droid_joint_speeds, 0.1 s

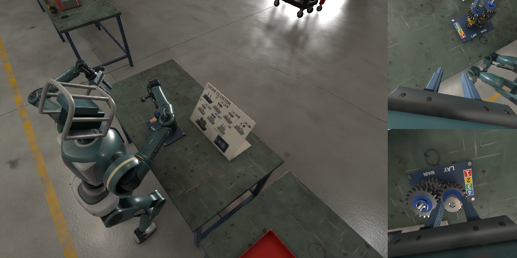R joints 96 -10 -96 57 -81 87 -104, 490 108 154, 1 -1 -100, 17 99 -1, 44. L joints 108 104 -90 116 -67 85 -37, 340 410 240, 30 -39 -87, -78 -62 1, 43. Torso joints 330. Base. Camera -49 -707 1213, 44 42 -80, 68 -73 -1

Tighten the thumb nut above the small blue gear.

[0.00, 0.00, 0.00, 0.00, 0.00, 0.00, -0.01, 0.97, 0.00, 0.00, 0.00, 0.00, 0.00, 0.00, 0.00, 0.61, 0.000, 0.000, 0.000, 0.00]
